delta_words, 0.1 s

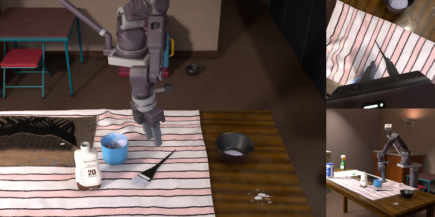R -23 832 1100, 15 98 13, 62 0 -79, 36. Camera 943, 0 54 84, 100 -1 0

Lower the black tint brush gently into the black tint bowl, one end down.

R right 11 down 23 near 9 tipnear 4 ccw 8 tipleft 3
